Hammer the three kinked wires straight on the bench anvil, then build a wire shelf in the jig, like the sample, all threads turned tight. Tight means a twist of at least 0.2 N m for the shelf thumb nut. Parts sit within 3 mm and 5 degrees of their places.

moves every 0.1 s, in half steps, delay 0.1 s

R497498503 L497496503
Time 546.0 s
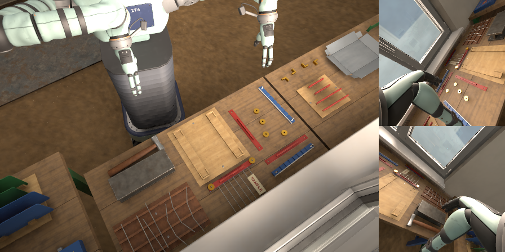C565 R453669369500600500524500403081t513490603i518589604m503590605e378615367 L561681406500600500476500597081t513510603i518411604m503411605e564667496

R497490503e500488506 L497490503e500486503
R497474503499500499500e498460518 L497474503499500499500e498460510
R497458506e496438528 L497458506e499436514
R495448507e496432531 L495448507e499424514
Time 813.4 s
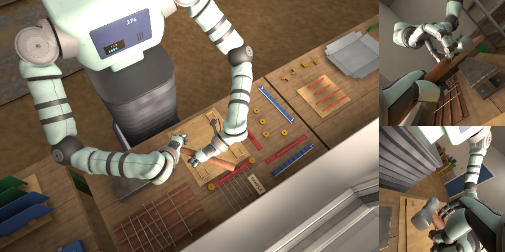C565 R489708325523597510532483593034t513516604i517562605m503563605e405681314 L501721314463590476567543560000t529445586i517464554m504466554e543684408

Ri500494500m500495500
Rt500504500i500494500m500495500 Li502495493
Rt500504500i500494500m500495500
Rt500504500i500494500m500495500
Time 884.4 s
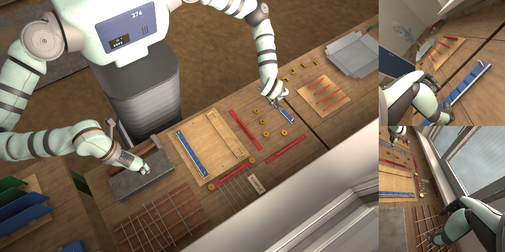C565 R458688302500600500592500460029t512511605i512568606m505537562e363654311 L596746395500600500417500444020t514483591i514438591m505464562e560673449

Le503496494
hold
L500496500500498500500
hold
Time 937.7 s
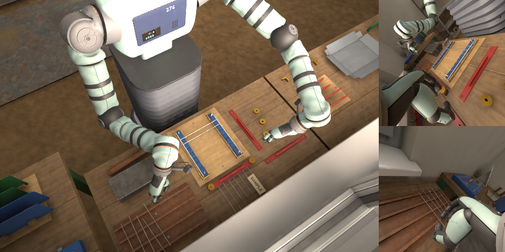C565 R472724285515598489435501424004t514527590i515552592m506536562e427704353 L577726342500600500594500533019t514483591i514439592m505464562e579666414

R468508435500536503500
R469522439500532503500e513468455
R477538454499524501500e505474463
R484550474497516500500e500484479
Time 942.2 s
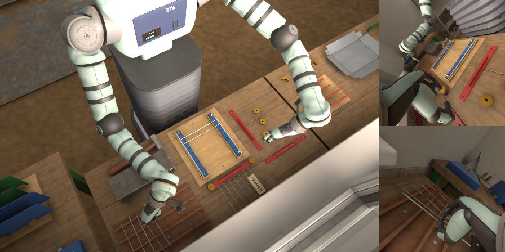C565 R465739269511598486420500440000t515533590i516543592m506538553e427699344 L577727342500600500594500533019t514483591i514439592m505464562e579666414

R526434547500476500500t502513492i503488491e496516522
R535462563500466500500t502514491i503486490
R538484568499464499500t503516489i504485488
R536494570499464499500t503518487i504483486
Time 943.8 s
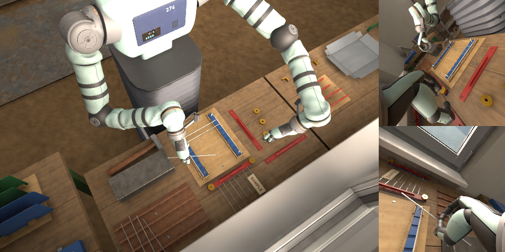C565 R498727328521598503515500401000t515533590i516543592m506538552e414708358 L577726342500600500594500533019t514483591i514439592m505464562e579667414

R538496568501462499500e506496492
R538500568501464499500e509494489
R536508567501464499500
R533520557501468499500
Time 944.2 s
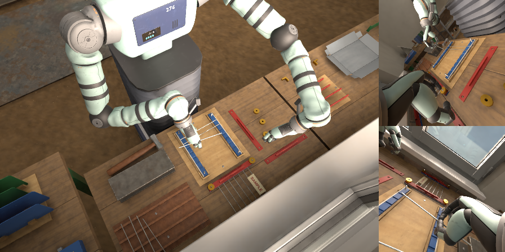C565 R506728341520598508539500408000t515533590i516543592m506538552e416708357 L577726342500600500594500533019t514483591i514439592m505464562e579666414

R522536542501478499500
R512546525500486497500
R504550510
R499548501e493496493
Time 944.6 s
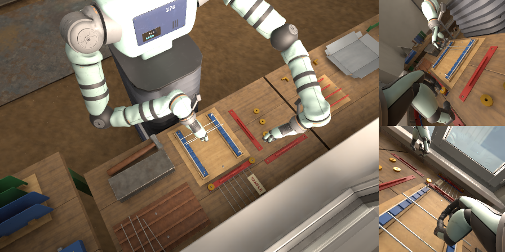C565 R510737349519598511552499415000t515533590i516543592m506538552e416707356 L577726342500600500594500533019t514483591i514439592m505464562e579666414

R497544500t503516489i504485488
R499530501t502512492i503488491
R499512501t501508495i502492494m500501499
hold
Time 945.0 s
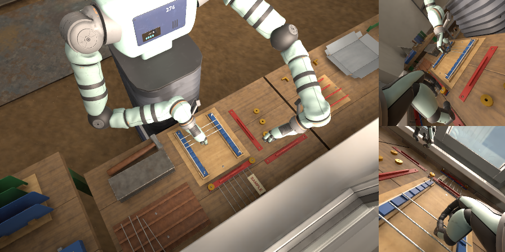C565 R510746349519597511552500415000t515533590i516543592m506538552e415707356 L577726342500600500594500533019t514483591i514439592m505464562e579666414

hold
Ri502492495m500500501
hold
hold
R500502500503500497500
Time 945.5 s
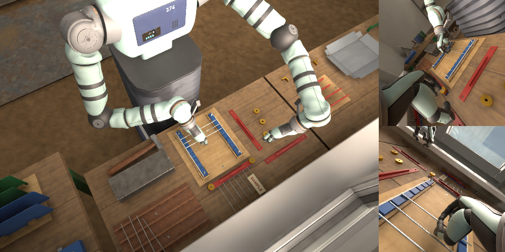C565 R510746349519597511552500415000t515533590i516543592m506538552e415707356 L577726342500600500594500533019t514483591i514439592m505464562e579666414

R500508500505498493500
R499510501
R497508500
R499504501
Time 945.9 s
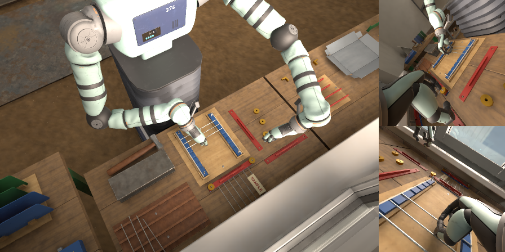C565 R510748349522597514553500415000t515533590i516543592m506538553e413707356 L577726342500600500594500533019t514483591i514439592m505464562e579666414

hold
hold
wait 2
Rt501504498i501496498
Rt500501500i500499500
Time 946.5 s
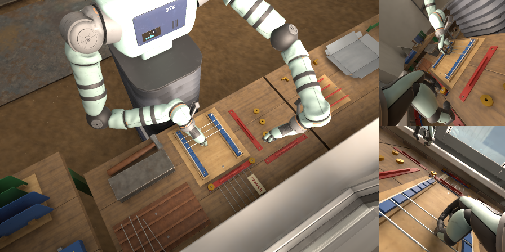C565 R510748349522597514553500415000t515533590i516543592m506538553e413707356 L577726342500600500594500533019t514483591i514439592m505464562e579666414

Rt500499500i500501500
Rt500498500i500502500
Rt500497500i500503500
Rt500495500i499506500m500499502
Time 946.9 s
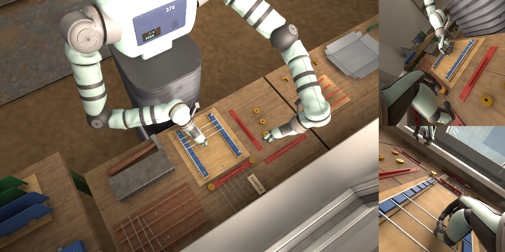C565 R510748349522597514553500415000t515531590i516545592m506538553e413707356 L577726342500600500594500533019t514483591i514439592m505464562e579666414

Ri499507500m500499504
Rm500500505
Rm499500505
Rm499500505
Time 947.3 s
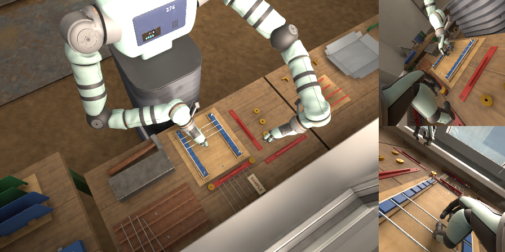C565 R510748349522597514553500415005t514527590i515552592m506538557e413707356 L577726342500600500594500533019t514483591i514439592m505464562e579666414

R499484501m500499504
R499462501m500499503
R497438500e505496490
R497416497500502500500e511494488
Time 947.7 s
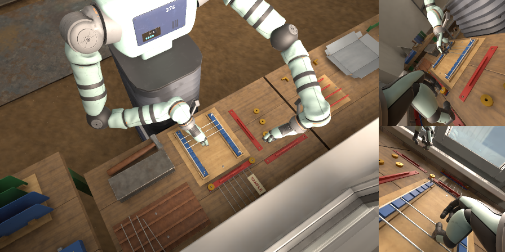C565 R510743349522597514553500415005t514527590i515552592m505536562e414707356 L577726342500600500594500533019t514483591i514439592m505464562e579666414

R491410484500508500500e512496492
R479420462500518500500e509498498
R469446442501526501500e503500500
R462474429500532503500e497500500
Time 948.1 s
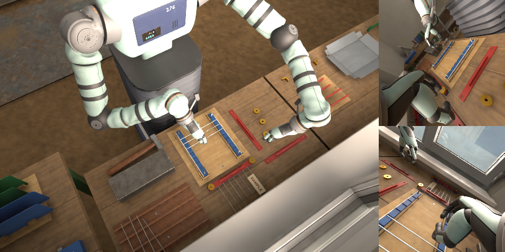C565 R506724341524597512542501409005t514527590i515552592m505536562e415706355 L577726342500600500594500533019t514483591i514439592m505464562e579666414

R460492423500536503500e494498497
R461496422500538503500e494498497
R461498422498536504500
R460500423498536504500
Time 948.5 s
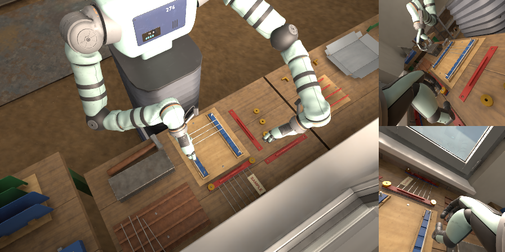C565 R498723323524597506516502401005t514527590i515552592m505536562e414706354 L577726342500600500594500533019t514483591i514439592m505464562e579666414

R460498423500536503500
R460498423499536501500e505494487
R461500422499536501500e508490482
R461498422500536503500e515490484
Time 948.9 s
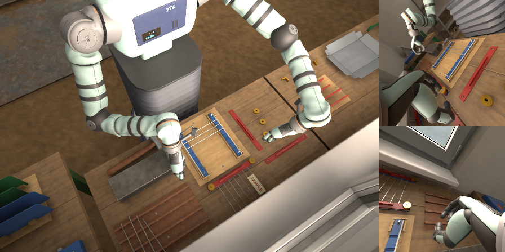C565 R490724306523597500489502401005t514527590i515552592m505536562e415705352 L577727342500600500594500533019t514483591i514439592m505464562e579666414

R460496423498536504500e518488481
R460498423498536504500e518486478
R461498422500536503500e521484476
R463498423500536503500e524480473
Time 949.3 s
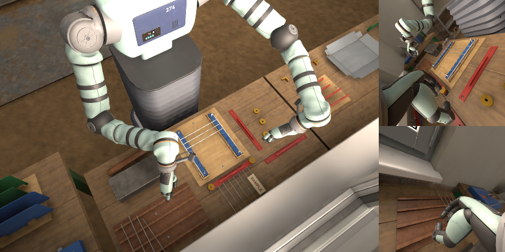C565 R482724290520598495465502406005t514527590i515552592m505536562e417703349 L577726342500600500594500533019t514483591i514439592m505464562e579666414

R463496423500536503500e524476470
R461496422497536503500e526472466
R460498423497536503500e526468463
R461500425500536503500e529460460
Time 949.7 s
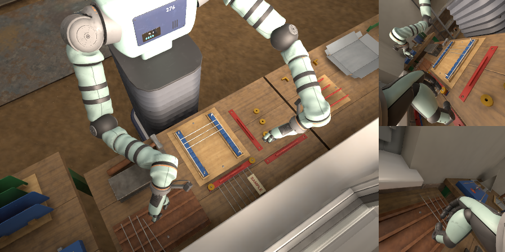C565 R473724272516598490441501419005t514527590i515552592m505536562e422698343 L577727342500600500594500533019t514483591i514439592m505464562e579666414

R465510429500534503500
R470526441499528501500
R478540458499520501500
R487548477499510501500
